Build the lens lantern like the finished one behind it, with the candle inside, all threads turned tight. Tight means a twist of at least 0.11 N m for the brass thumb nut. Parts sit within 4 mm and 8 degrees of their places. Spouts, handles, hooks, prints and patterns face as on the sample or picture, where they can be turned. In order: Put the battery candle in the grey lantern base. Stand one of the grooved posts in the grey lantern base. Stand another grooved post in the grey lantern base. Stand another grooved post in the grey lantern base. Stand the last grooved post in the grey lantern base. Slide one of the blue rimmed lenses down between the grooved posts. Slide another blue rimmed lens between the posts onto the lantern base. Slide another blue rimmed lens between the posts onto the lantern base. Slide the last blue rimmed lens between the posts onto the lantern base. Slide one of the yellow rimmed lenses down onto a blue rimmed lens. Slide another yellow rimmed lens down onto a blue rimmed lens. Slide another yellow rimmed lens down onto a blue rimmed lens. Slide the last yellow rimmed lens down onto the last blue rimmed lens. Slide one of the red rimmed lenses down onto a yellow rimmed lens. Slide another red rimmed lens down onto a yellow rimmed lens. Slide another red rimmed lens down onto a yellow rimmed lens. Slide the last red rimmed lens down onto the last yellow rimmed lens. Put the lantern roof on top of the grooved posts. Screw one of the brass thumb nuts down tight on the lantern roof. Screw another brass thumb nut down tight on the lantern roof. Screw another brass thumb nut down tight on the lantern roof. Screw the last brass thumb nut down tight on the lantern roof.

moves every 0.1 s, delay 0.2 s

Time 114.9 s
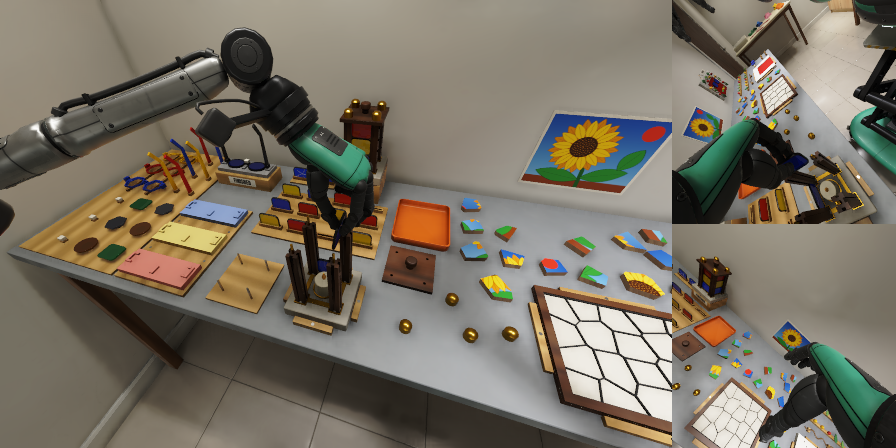C543 R602514296500600500513500599096t515488623i521606624m504606625r487607622l472604602e628526220 L500568317502600499404502527000t515461624i524447625m506446625r490457556l478458551e405539289 E509533

L499510499500500497500
L500511499
L500511500
hold
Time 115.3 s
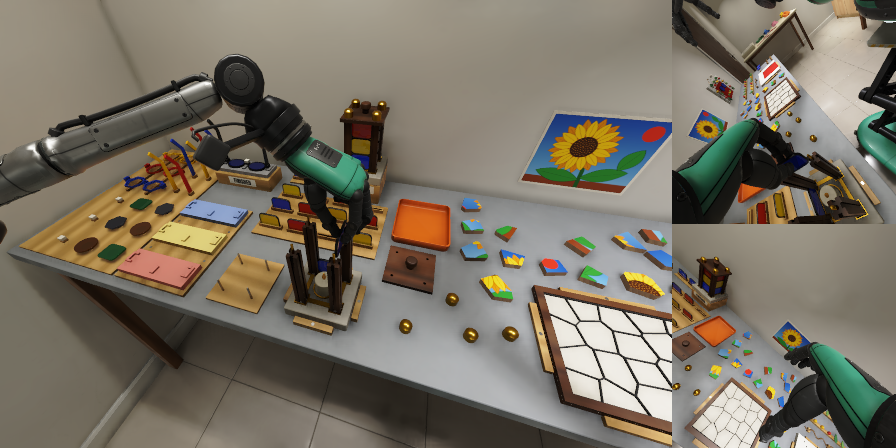C543 R602514296500600500513500599096t515488623i521606624m504606625r487607622l472604602e628526220 L500573317507600499404507527000t515461624i524447625m506446625r490457556l478458551e403542287 E509533

L499502500
Lt500489496i499504499
hold
hold
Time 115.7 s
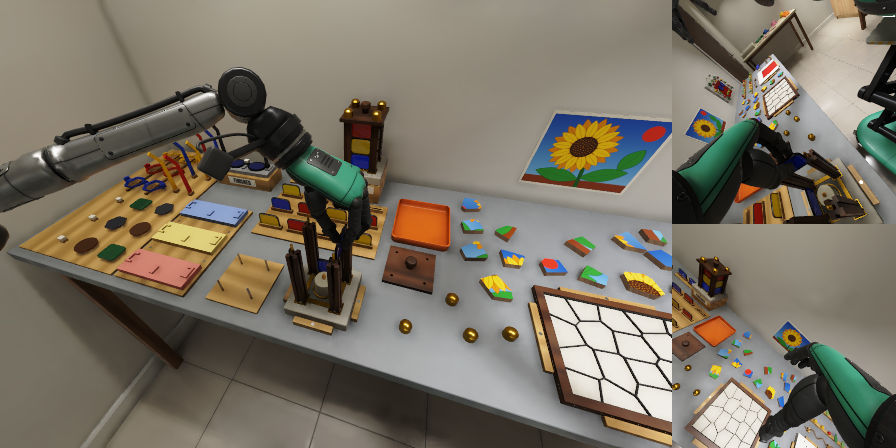C543 R602514296500600500513500599096t515488623i521606624m504606625r487607622l472604602e628526220 L500574317507600499404507527000t515461624i524446625m506446625r490457556l478458551e402543287 E509533

L500507500501500501500t500490497
L500515500502500504500t500492497i499503498m500504498
L502519499504500514500i499503499m500503499e512492509
L505519498507500524500t500493498i499502499r500500501e525483517
